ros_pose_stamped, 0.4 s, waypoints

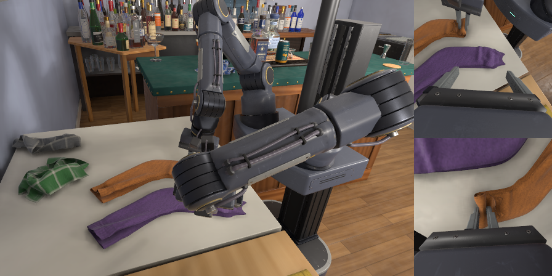R 428 36 801, 18 -11 -98, 83 -52 21, 16. L 472 265 879, -38 -55 -74, -83 56 0, 110. Base. Camera 685 681 1301, -37 -79 -49, -91 40 4
right_pose: {position: {x: 0.4275, y: 0.0363, z: 0.8014}, orientation: {x: 0.869, y: 0.483, z: 0.050, w: 0.094}}
right_gripper: {position: 0.0162}
left_pose: {position: {x: 0.4720, y: 0.2652, z: 0.8793}, orientation: {x: 0.439, y: -0.824, z: 0.167, w: 0.317}}
left_gripper: {position: 0.1100}
base: {forward: 0.0000, left: 0.0000, turn_left: 0.000}

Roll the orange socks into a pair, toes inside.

right_pose: {position: {x: 0.4311, y: 0.0338, z: 0.8011}, orientation: {x: 0.869, y: 0.483, z: 0.050, w: 0.092}}
right_gripper: {position: 0.0077}
left_pose: {position: {x: 0.4718, y: 0.2654, z: 0.8793}, orientation: {x: 0.439, y: -0.824, z: 0.167, w: 0.317}}
